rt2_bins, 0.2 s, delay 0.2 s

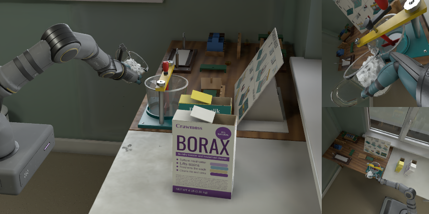R 344 565 173, -23 97 -10, 71 10 -70, 80, tips 8 -11 102, 18 84 105, 2 81 106. Base. Camera 744 -1123 821, -15 89 -42, 99 16 -1

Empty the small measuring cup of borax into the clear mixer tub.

0 131 127 130 131 147 128 47 128 128 128 128 128 128 128 128 128 128 128 128
